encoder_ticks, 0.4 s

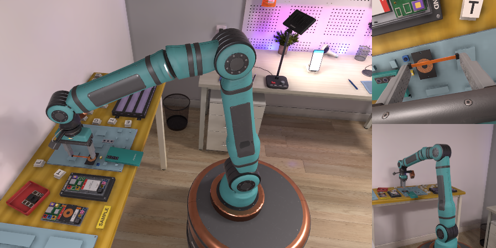R joints -25 6 104 0 69 104, 644 271 57, 0 -1 -100, 98 19 0, 77. Camera 63 769 809, 24 -70 -67, -95 -32 0
1763,2121,3236,2042,2832,3232,77

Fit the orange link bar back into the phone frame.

1678,2084,3289,2046,2818,3316,75
